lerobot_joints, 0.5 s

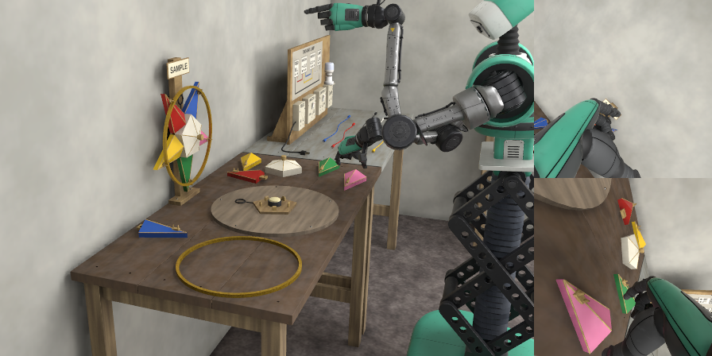R joints 34 3 -50 88 -27 -103 29, 502 -80 71, -4 -61 -79, 100 -6 0, 56, tips 15 -2 124, 15 94 125, 6 44 74, -10 40 66, -21 39 60. L joints 64 18 -12 120 12 -88 100, 555 158 610, 77 -63 -13, -64 -76 -10, 72, tips 15 12 123, 15 -106 124, 6 -44 74, -10 -40 66, -21 -39 60. Torso joints 297. Base. Camera 64 1928 720, 34 -88 -33, -93 -36 0
{"right_j1.pos": 34.4, "right_j2.pos": 3.0, "right_j3.pos": -49.7, "right_j4.pos": 88.1, "right_j5.pos": -26.9, "right_j6.pos": -103.1, "right_j7.pos": 28.8, "right_grip.pos": 59, "right_thumb_x.pos": 15.3, "right_thumb_y.pos": -2.2, "right_thumb_z.pos": 124.5, "right_index_x.pos": 15.4, "right_index_y.pos": 94.3, "right_index_z.pos": 125.5, "right_middle_x.pos": 6.0, "right_middle_y.pos": 43.7, "right_middle_z.pos": 74.3, "right_ring_x.pos": -9.8, "right_ring_y.pos": 40.2, "right_ring_z.pos": 66.2, "right_little_x.pos": -20.9, "right_little_y.pos": 38.9, "right_little_z.pos": 60.0, "left_j1.pos": 63.9, "left_j2.pos": 17.8, "left_j3.pos": -12.0, "left_j4.pos": 119.9, "left_j5.pos": 12.0, "left_j6.pos": -88.1, "left_j7.pos": 99.6, "left_grip.pos": 75, "left_thumb_x.pos": 15.1, "left_thumb_y.pos": 12.3, "left_thumb_z.pos": 123.0, "left_index_x.pos": 15.3, "left_index_y.pos": -105.5, "left_index_z.pos": 123.8, "left_middle_x.pos": 6.0, "left_middle_y.pos": -43.6, "left_middle_z.pos": 74.3, "left_ring_x.pos": -10.0, "left_ring_y.pos": -40.1, "left_ring_z.pos": 66.4, "left_little_x.pos": -21.0, "left_little_y.pos": -38.6, "left_little_z.pos": 59.7, "t1.pos": 297.0, "forward.pos": 0.0, "left.pos": 0.0, "turn_left.pos": 0.0}

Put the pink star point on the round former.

{"right_j1.pos": 33.4, "right_j2.pos": 3.3, "right_j3.pos": -49.7, "right_j4.pos": 87.0, "right_j5.pos": -27.0, "right_j6.pos": -101.0, "right_j7.pos": 30.4, "right_grip.pos": 42, "right_thumb_x.pos": 15.3, "right_thumb_y.pos": 6.8, "right_thumb_z.pos": 125.0, "right_index_x.pos": 15.4, "right_index_y.pos": 86.4, "right_index_z.pos": 125.6, "right_middle_x.pos": 6.0, "right_middle_y.pos": 43.7, "right_middle_z.pos": 73.2, "right_ring_x.pos": -9.8, "right_ring_y.pos": 40.2, "right_ring_z.pos": 64.7, "right_little_x.pos": -20.8, "right_little_y.pos": 38.9, "right_little_z.pos": 59.0, "left_j1.pos": 63.9, "left_j2.pos": 17.8, "left_j3.pos": -12.0, "left_j4.pos": 119.9, "left_j5.pos": 12.0, "left_j6.pos": -88.1, "left_j7.pos": 99.6, "left_grip.pos": 75, "left_thumb_x.pos": 15.0, "left_thumb_y.pos": 12.0, "left_thumb_z.pos": 123.1, "left_index_x.pos": 15.6, "left_index_y.pos": -105.6, "left_index_z.pos": 124.2, "left_middle_x.pos": 6.0, "left_middle_y.pos": -43.6, "left_middle_z.pos": 74.2, "left_ring_x.pos": -10.1, "left_ring_y.pos": -40.3, "left_ring_z.pos": 66.3, "left_little_x.pos": -20.7, "left_little_y.pos": -38.5, "left_little_z.pos": 59.7, "t1.pos": 297.0, "forward.pos": 0.0, "left.pos": 0.0, "turn_left.pos": 0.0}
